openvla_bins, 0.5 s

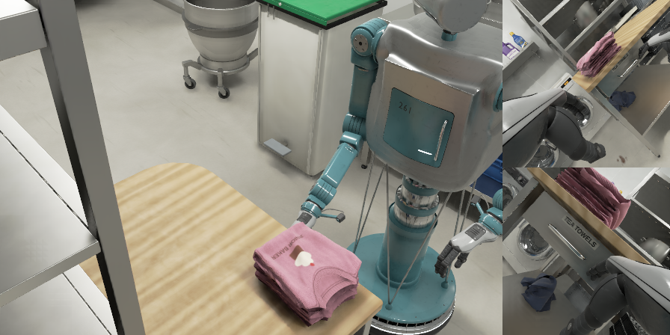R 125 268 1565, -30 93 21, -51 3 -86, 96, tips 15 -12 123, 21 105 124, 4 105 126. L 513 257 1335, -22 84 49, 82 -12 56, 60, tips 15 -9 124, 21 -84 125, 4 -84 125. Base. Camera 1848, 0 -78 -62

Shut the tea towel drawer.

128 127 128 128 128 128 255 128 128 128 128 128 128 129 129 128 128 128 128 128 128 128 160 128 128 128 128 128 128 128 128 128 128 128 128
